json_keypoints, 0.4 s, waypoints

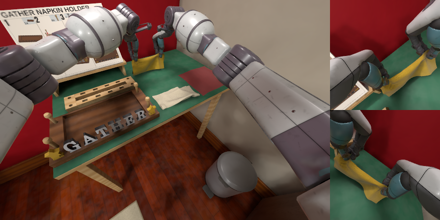R 1082 -172 100, -1 0 -100, 91 42 -1, 0, tips 21 46 154, 30 65 155, 6 64 155. L 1042 -7 113, 0 -1 -100, -98 -18 0, 0, tips 20 -46 154, 29 -63 155, 6 -60 155. Base. Camera 257 -18 457, 65 -15 -75, -23 -97 0
{"right": {"points": [1083.0, -172.5, 219.7, 1072.8, -176.5, 99.8, 1091.0, -168.2, 99.6], "thumb": [21.2, 46.0, 153.9], "index": [29.6, 64.5, 155.1], "middle": [6.0, 63.8, 155.1]}, "left": {"points": [1041.9, -5.5, 232.9, 1032.6, -8.5, 112.9, 1052.3, -4.9, 112.9], "thumb": [20.2, -46.3, 153.9], "index": [29.4, -63.5, 155.1], "middle": [5.6, -60.5, 154.8]}, "base": [0.0, 0.0, 0.000]}

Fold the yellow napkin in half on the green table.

{"right": {"points": [1088.2, -175.2, 250.2, 1078.1, -179.5, 130.3, 1096.2, -171.2, 130.1], "thumb": [22.4, 61.3, 149.2], "index": [29.1, 54.8, 151.3], "middle": [6.5, 58.4, 152.2]}, "left": {"points": [1034.3, -10.2, 256.3, 1024.3, -12.8, 136.3, 1044.0, -9.4, 136.2], "thumb": [22.6, -61.1, 149.3], "index": [29.0, -53.0, 151.1], "middle": [6.5, -56.5, 152.3]}, "base": [-0.1, 0.1, 0.000]}
